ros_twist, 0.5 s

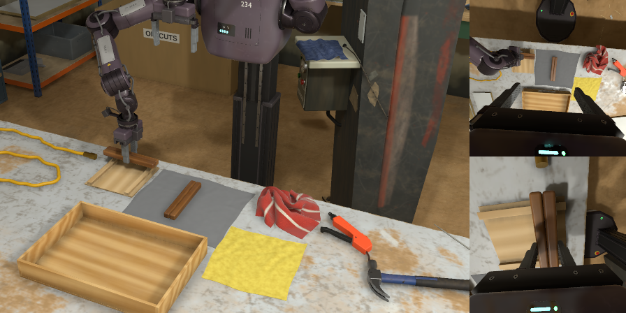R 415 -265 56, 0 0 -100, -100 1 0, 39. L 438 -71 500, 0 0 -100, 0 100 0, 110. Base. Camera 1856 681 1114, -79 -31 -53, -38 92 3

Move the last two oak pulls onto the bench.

right_twist: {linear: {x: 0.043, y: 0.117, z: 0.002}, angular: {x: 0.00, y: 0.00, z: -0.72}}
right_gripper: {position: 0.033}
left_twist: {linear: {x: 0.001, y: 0.001, z: 0.000}, angular: {x: 0.00, y: 0.00, z: 0.00}}
left_gripper: {position: 0.110}
cmd_vel: {linear: {x: 0.000, y: 0.000}, angular: {z: 0.000}}
